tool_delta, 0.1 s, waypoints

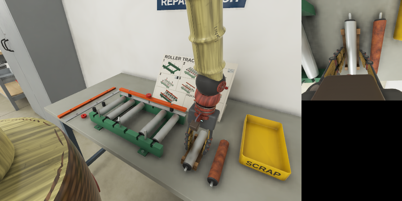R 170 461 397, 0 100 0, 83 0 -56, 50. Camera 498, -1 52 85, 100 3 0

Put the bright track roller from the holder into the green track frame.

R500500499500500500478
